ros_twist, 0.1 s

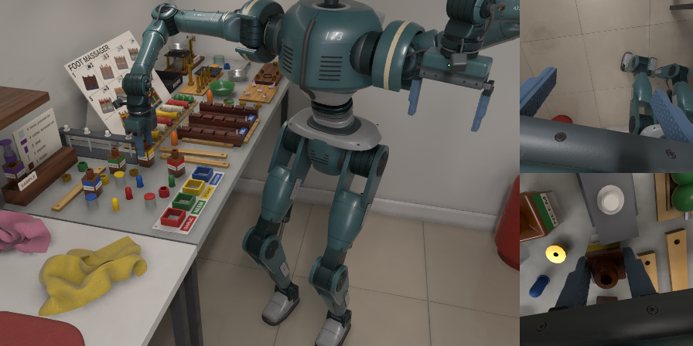R 360 -424 56, 0 -1 -100, -94 -33 0, 38. L 305 396 373, 0 0 -100, 0 -100 0, 110. Base. Camera 1174 567 753, -70 -48 -53, -57 82 1

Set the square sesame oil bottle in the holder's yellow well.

right_twist: {linear: {x: -0.001, y: -0.001, z: 0.102}, angular: {x: 0.00, y: 0.00, z: 0.00}}
right_gripper: {position: 0.028}
left_twist: {linear: {x: 0.000, y: 0.000, z: 0.000}, angular: {x: 0.00, y: 0.00, z: 0.00}}
left_gripper: {position: 0.110}
cmd_vel: {linear: {x: 0.000, y: 0.000}, angular: {z: 0.00}}
